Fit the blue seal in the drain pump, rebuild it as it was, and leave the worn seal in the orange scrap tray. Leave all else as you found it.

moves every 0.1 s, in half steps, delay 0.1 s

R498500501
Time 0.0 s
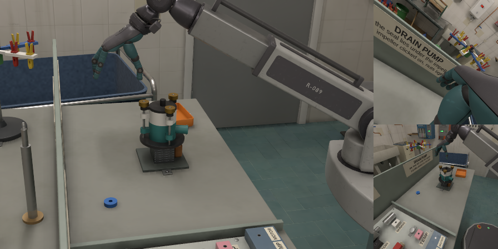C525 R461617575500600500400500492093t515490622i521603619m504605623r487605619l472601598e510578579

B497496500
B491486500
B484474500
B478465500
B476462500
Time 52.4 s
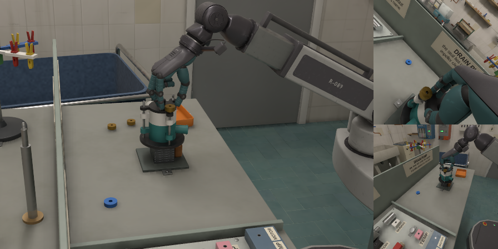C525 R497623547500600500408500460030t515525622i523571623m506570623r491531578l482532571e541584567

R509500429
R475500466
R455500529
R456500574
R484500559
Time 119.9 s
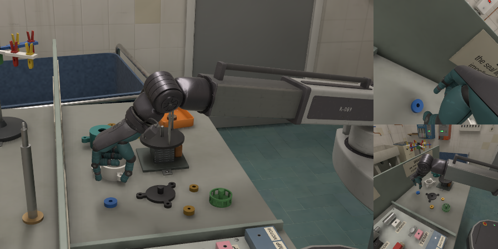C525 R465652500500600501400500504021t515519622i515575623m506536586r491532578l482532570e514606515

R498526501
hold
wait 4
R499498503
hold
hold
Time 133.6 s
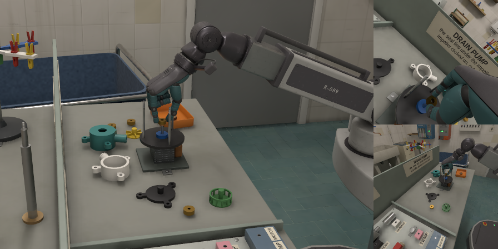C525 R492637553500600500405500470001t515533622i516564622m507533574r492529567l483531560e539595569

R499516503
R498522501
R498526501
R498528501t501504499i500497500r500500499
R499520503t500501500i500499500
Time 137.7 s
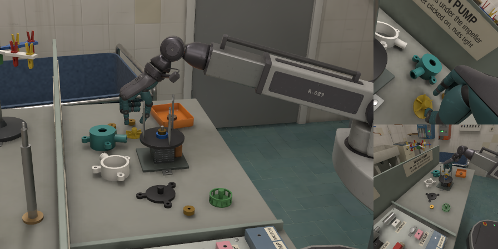C525 R471655588500600500404500473012t515525622i515570623m506536587r492531578l482532571e520610597

hold
hold
R497500499
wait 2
R500502500
hold
R498504501
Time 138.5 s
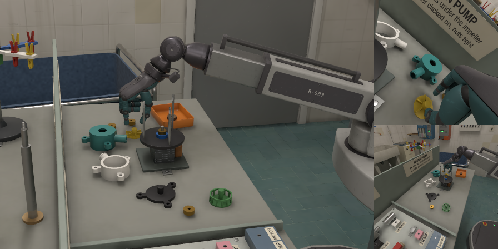C525 R471655588500600500404501473012t515525622i515570623m506536587r492531578l482532571e520610597

R499516503
R499528503t500502500i500496499
R499530503t500505500i501492499
R499524503t500505500i501494499
R498514501t500505500i500499500
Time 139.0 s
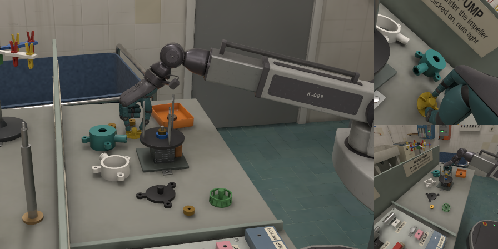C525 R471660588500600500404501473007t515528622i515565622m506536587r492531578l482532571e520614597

Rt500504500
R498500501t500504500
Rt500504500i500499500
Rt500504500i500499500
Rt500504500
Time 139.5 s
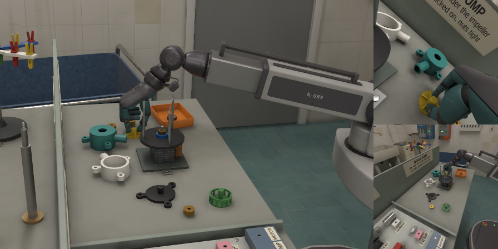C525 R471662588500600500404501473001t515534622i515565622m506536587r492531578l482532571e520615597

Ri500498500
Rt500504500i501496499
Rt500501500i500499500
Rt501509496i501491498m500500498r500500498l501500499
Rt502516493i503484496m500498496r500499496l502499496
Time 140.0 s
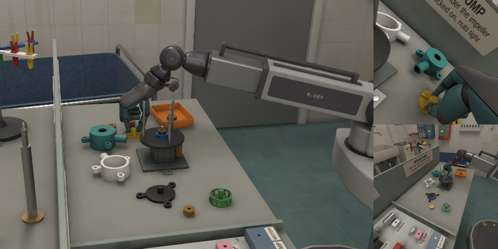C525 R471662588500600500404501473000t515536623i515565623m506536587r492531578l482532571e520615597

Rt502520491i503478494m500498496
Ri503479494m500498496r500499496l502499496
Rm500498496r500499496l502499496
Ri503481494m500498496r500499496l501499496
Rt502520491m500499496r500499496l501499496
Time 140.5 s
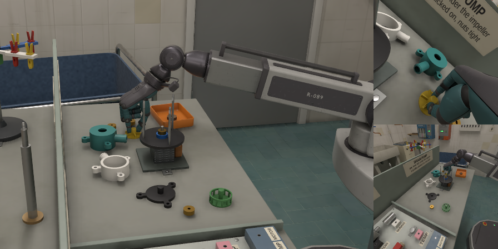C525 R471662588500600500404501473000t515537622i516562622m506534581r492530573l484531564e520615597

R500498500m500499496r500499496l501499496
R500482500498504501500m500499496r500499496l501500497
R500460500498508501500m501499496r500499496
R501434497500514500500m501499496r500499496l500501499
R504414491502520499500m500499496r500500496l500501499
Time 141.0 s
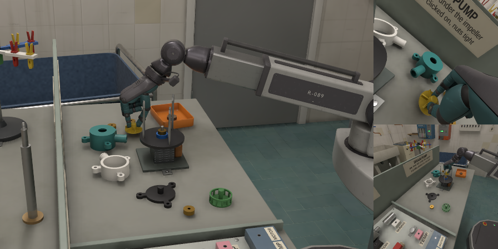C525 R471656588500600500403500477000t515538622i516562622m507532576r492528568l484530559e521612597

R510402481500522500500
R515398473500520500500t503519491m500500497l500501499
R524404460500514500500r499500497
R530414447500508500500
R539432431m500501498
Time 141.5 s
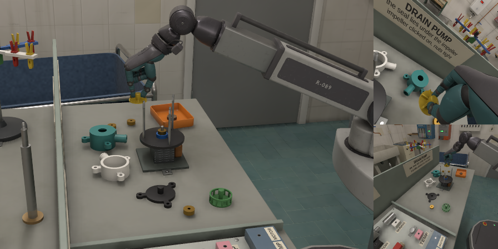C525 R475630580500600500400500494000t515538621i516563622m507532572r492528565l483531557e525591588

R545454420499496498500
R550484416499490498500
R547512419500486500500
R540538432500482500500
R529556450499482498500
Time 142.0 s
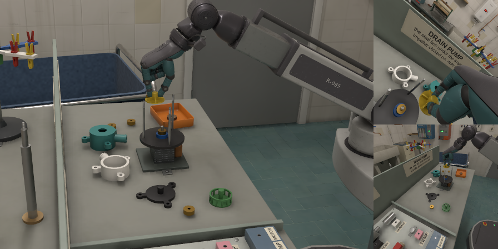C525 R488624559499600501401499487000t516538621i516563622m507533570r492528565l483531557e536583571

R516556471499484498500
R507546487499488498500
R501526497
R498510501498498501500
hold
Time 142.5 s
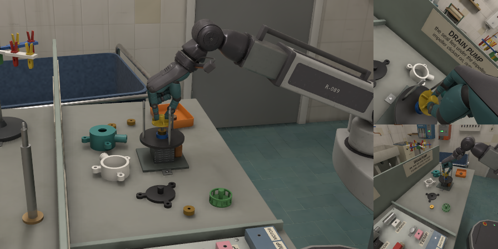C525 R492635553500600500403500477000t516538621i516563622m507533570r492528565l483531557e540594568

hold
R501504502
R504508503
R502512504
R499516503
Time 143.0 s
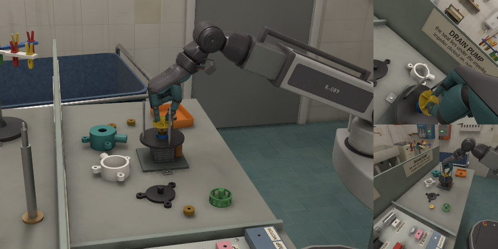C525 R492636553500600500403500477000t516538621i516563622m507533570r492528565l483531557e541595568

R498516501
R498516501
hold
hold
R498500501
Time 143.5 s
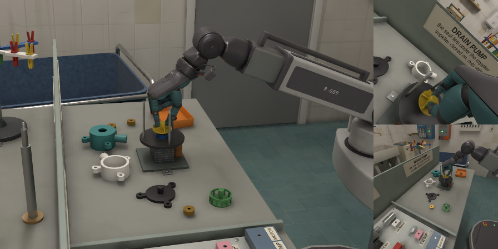C525 R492640553500600500403500477000t516538621i516563622m507533570r492528565l483531557e541598568

hold
R498502501
R498510501
R498520501
R498524501
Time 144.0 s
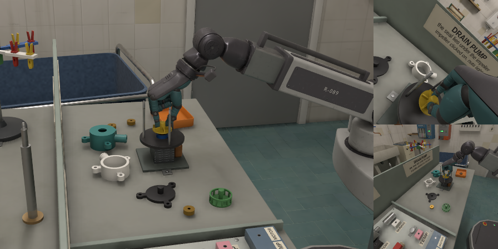C525 R492640553499600500403499477000t515538621i516562622m507533570r492528565l483531557e541598568

R498528501
R496530502
R496530502
R496528502
hold
R496518500
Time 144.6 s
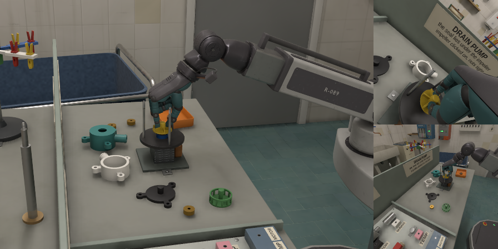C525 R493641553499600500403499477000t515538620i516563622m507533570r492528565l483531557e541600568

R496508502
R496502502
R496498502
R498496501
R498494501
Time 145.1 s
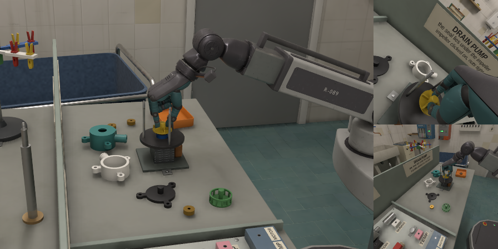C525 R492641553500600500403500477000t515537621i516562622m507533570r492528565l483531557e541599568

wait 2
R498498501t502515494i503486496
R498500501t501505498i501495499r500500499
Rt500499500i500501500r500500499
Rr499500500
Rt500499500i500501500r499500500
Ri500501500r500500499
R499500503t500497500i500503500r500500499
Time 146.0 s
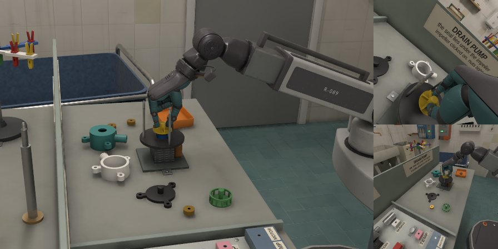C525 R492640553500600500403500477000t515535621i516564622m507533570r491528565l483531557e541598568

Rt500492500i499507500m500500504r500500503l500499504
Rt500489500i499507500m500501505r500501506l500500504
R498500501t500493501m499502511l500500509
Rm499501506l500501505
Ri500499501m500501504r500501503l500500506
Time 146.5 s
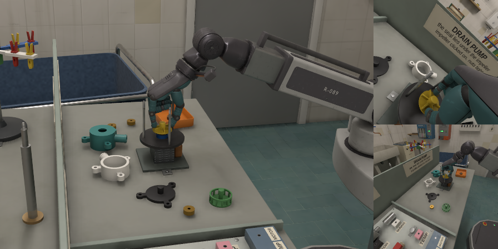C525 R492640553500600500403500477012t515525622i515572622m507534578r492529571l483531563e541598568

R498496501m500501506r500501503l500500505
R499484503r500501503
R497470504t500498500i500501500m500501505r500501503
R493470504500502500500t500495500i500504500m500501503r499501503l500501502
R483478507500504500500t500491500i500508500m500501502
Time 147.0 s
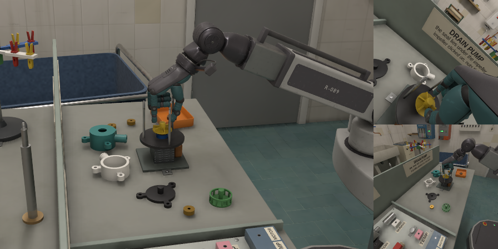C525 R492636553500600500403500477013t515524622i515571623m507535585r492531576l482531568e541595568

R465492515500506500500t500489500i500510500l500501502
R443504525500508500500t500489500i500511500
R422516532500506500500t500488500i500513499l500501502
R408526537t500488499i500514498l500501501
R407530539500490500500t500488500i500512498
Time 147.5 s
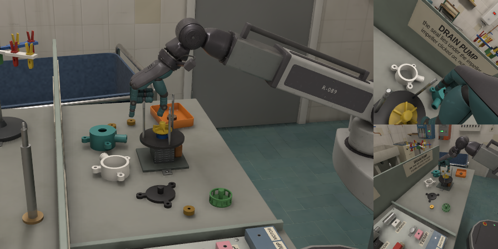C525 R478636559500600500402500482037t515509622i515586623m507536586r491531579l482532570e530594571

R410532540500480500500i500508498
R417532536500472500500t500495500
R428532530500466500500
R442530527499466503500
R455528522499470503500
